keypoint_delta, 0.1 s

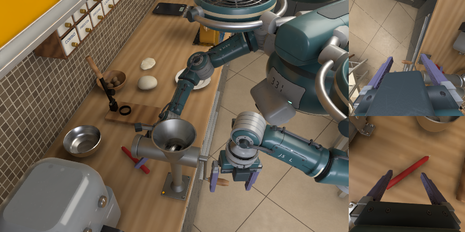R -178 878 656, -58 82 -2, -3 1 100, 80. L 113 647 379, -5 100 5, -100 -5 -5, 80. Camera 913, -3 71 70, 100 5 0

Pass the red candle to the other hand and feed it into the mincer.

R495518495501499498495497498 L500500500
